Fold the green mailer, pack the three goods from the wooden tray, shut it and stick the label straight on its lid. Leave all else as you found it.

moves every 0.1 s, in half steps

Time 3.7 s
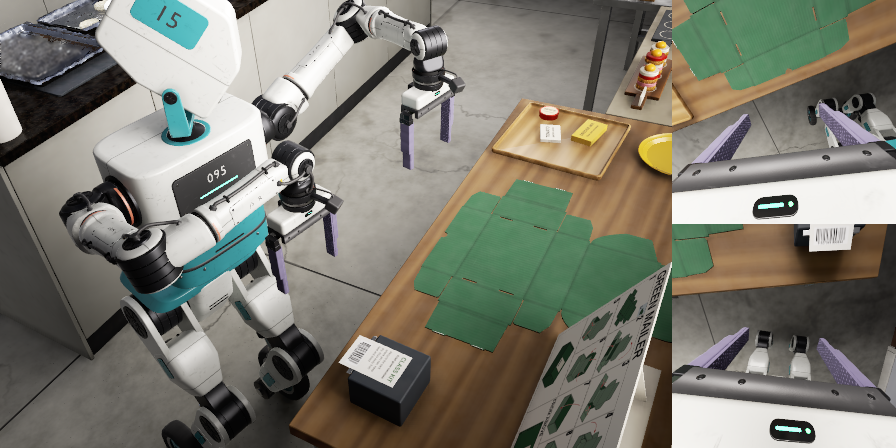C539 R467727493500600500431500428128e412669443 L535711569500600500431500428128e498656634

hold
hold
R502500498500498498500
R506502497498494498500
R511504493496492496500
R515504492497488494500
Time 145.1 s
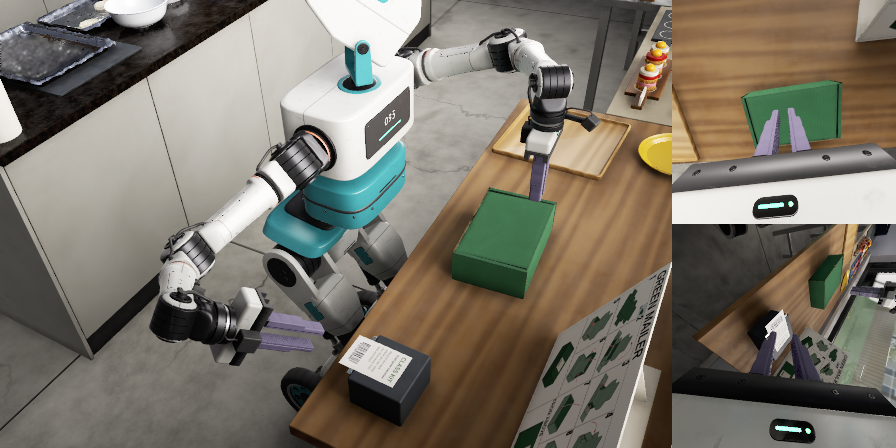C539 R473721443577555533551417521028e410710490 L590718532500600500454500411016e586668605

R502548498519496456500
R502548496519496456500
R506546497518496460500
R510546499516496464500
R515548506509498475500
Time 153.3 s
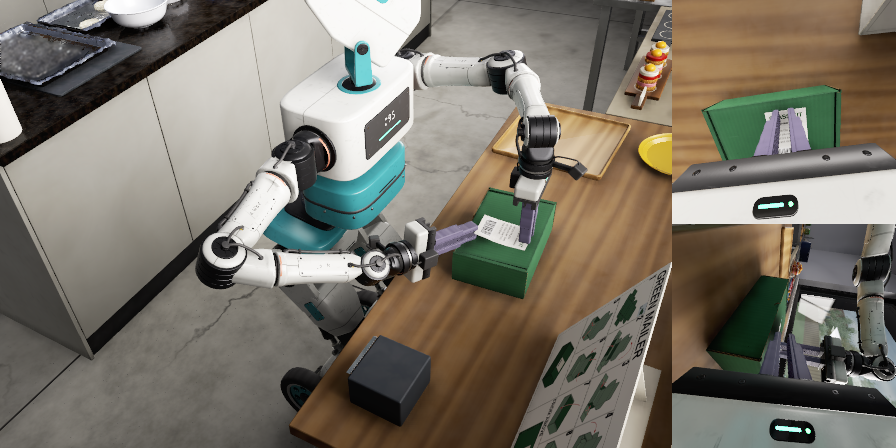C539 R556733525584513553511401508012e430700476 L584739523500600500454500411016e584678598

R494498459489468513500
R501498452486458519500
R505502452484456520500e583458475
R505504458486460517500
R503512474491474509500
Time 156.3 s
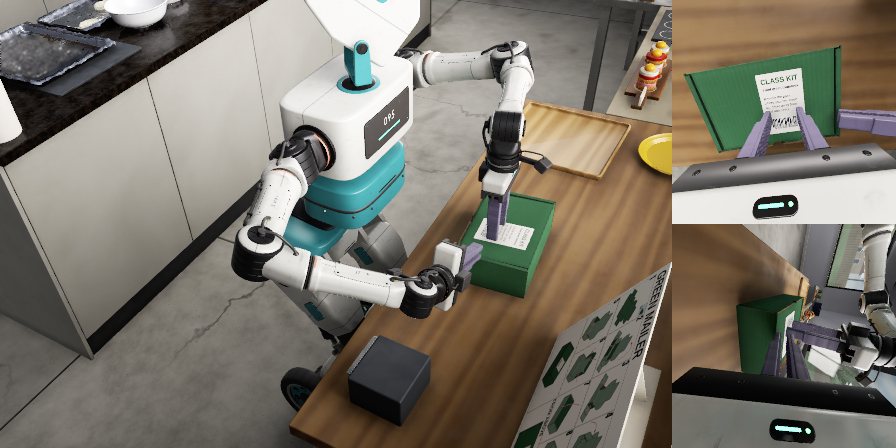C539 R556736512554532578517405527009e449693470 L571739530500600500454500411046e587676603

L551504473
L551504473
L549504475
L545504477
L532504483
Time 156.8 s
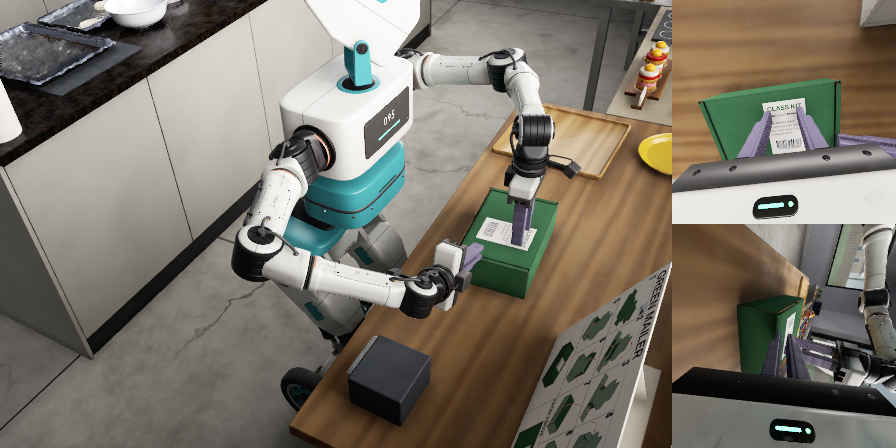C539 R556736512554531578517405527009e449693470 L583739524500600500453500411046e585678598

L519506490
L511506493
hold
L505506494
hold
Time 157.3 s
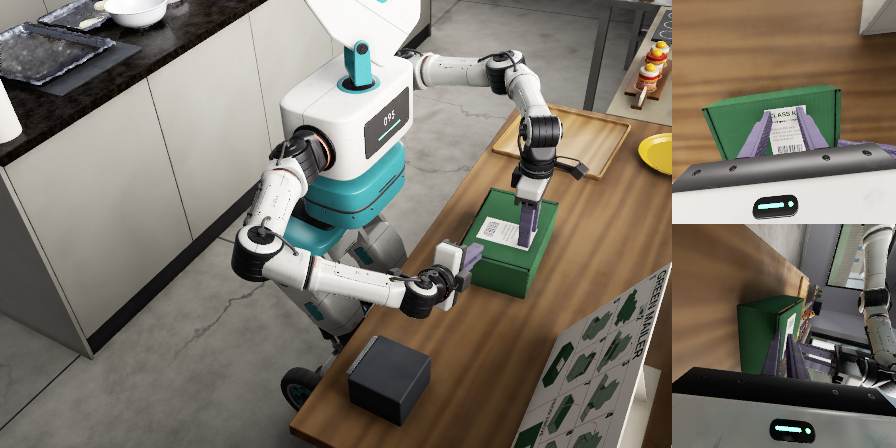C539 R556736512554531578517405527009e449693470 L585739523500600500454500411046e584678597

R498524500 L504504496
R498512500 L504490498
R496492498 L504472502
R489462489 L502452516498500502500
R482430480 L506440539496500502500
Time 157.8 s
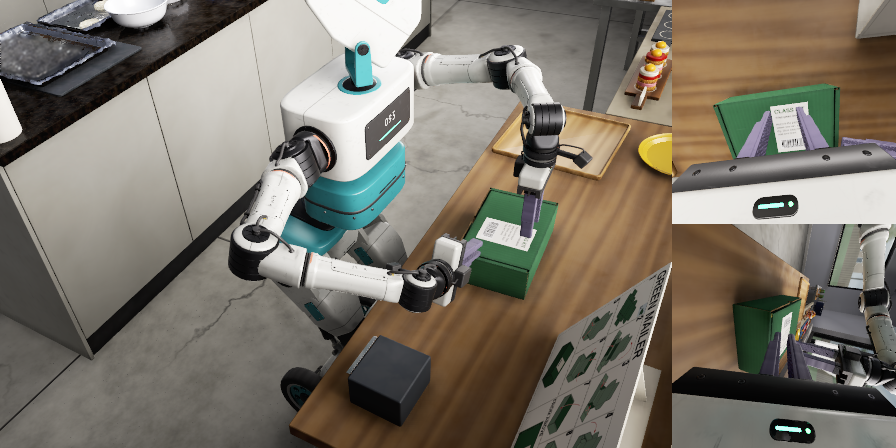C539 R554730510553534577519406528012e447691471 L586732526499600499454499411046e585676599

R474422465 L513444564494500503500
R465432452 L517456582493500505500
R467448454 L518464592493500505500
R475462467 L518464596491500505500e540486611
R488480483 L520464599491500505500
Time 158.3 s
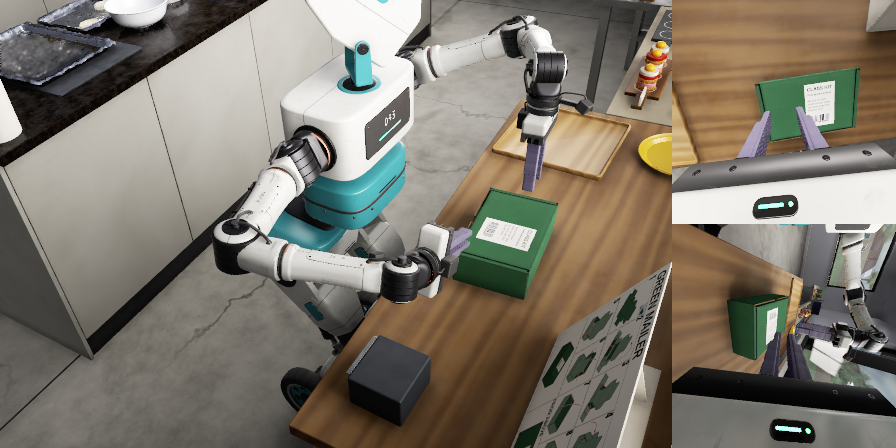C539 R547714499554534577519406528012e440689473 L591719550496599490454490412046e597670626

R495494491 L520466597493500505500
R498500498 L517470588493500505500
L514472576495500506500
L510482553498500504500
L505492529
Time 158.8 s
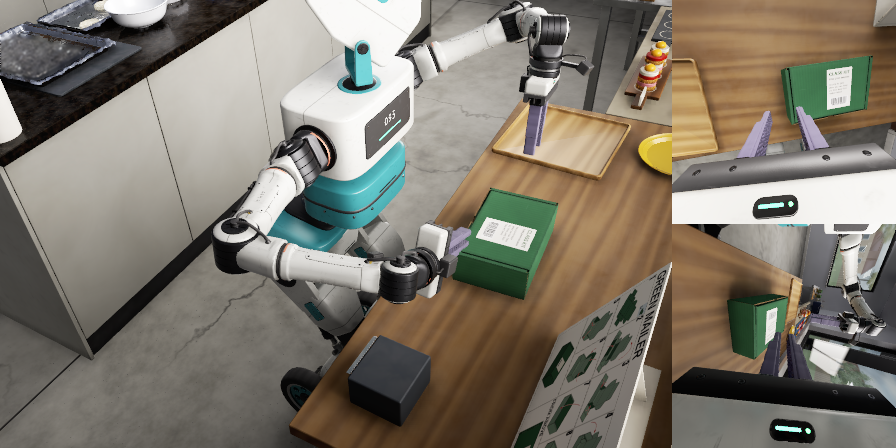C539 R546714499553534577519406528012e440689473 L595712569493599485455483413046e600671650

L503496510500500502500
L502498502
hold
hold
R500500500500500500540 L498502500500500500540
R500500500500500500540 L500502500500500500540
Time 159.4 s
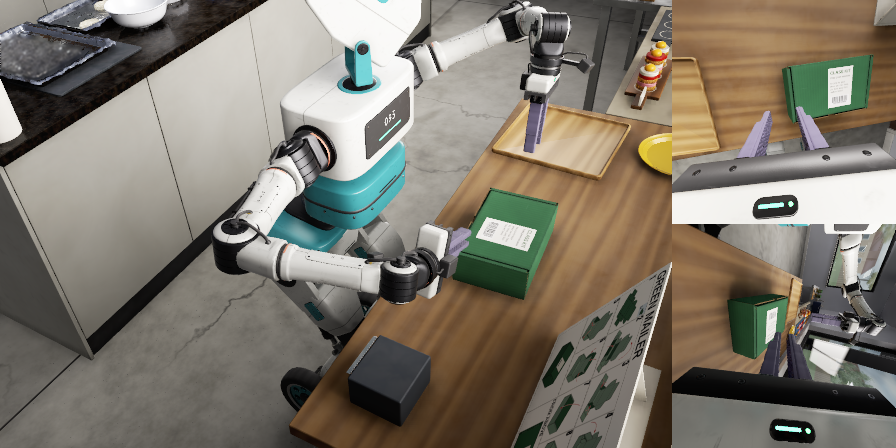C539 R546714499553534577519406528012e440689473 L595712570492598484455482413046e601671651

R500500500500500500540 L500500500500500500540
R500500500500500500540 L500500500500500500540
R500500500500500500540 L500500500500500500540
R500500500500500500540 L500500500500500500540
R500500500500500500540 L500500500500500500530
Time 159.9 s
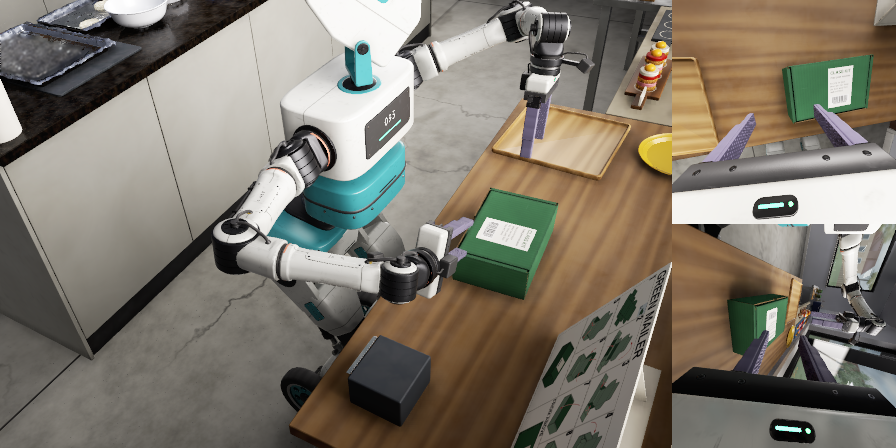C539 R546714499553534577519406528067e440689473 L595712570492598484455482413119e601671651

R500500500500500500540
R500500500500500500540
hold
hold
hold
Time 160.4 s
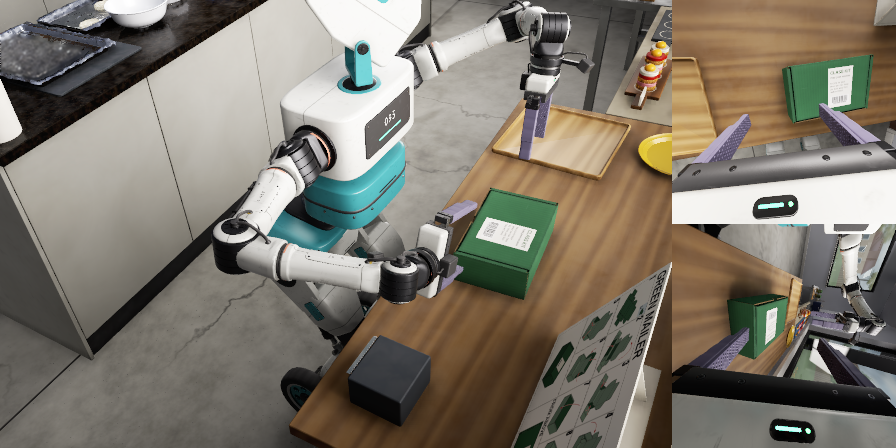C539 R546714499553534577519406528128e440689473 L595712570492598484455482413128e601671651

hold
hold
hold
hold
hold
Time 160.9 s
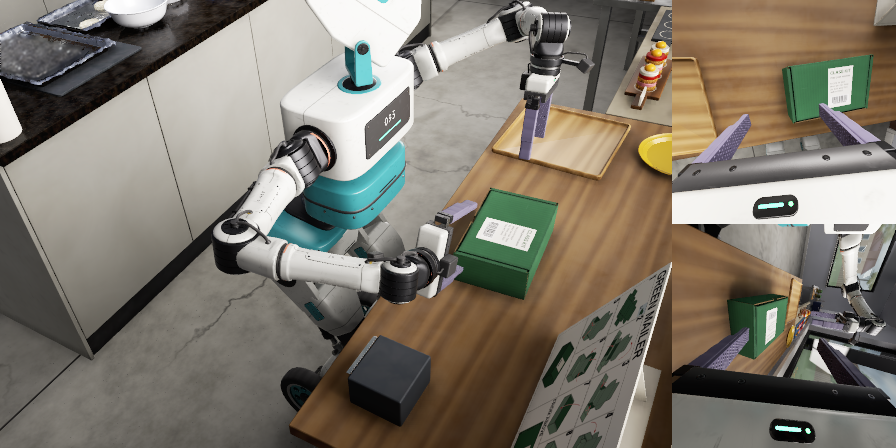C539 R546714499553534577519406528128e440689473 L595712570492598484455482413128e601671651

done
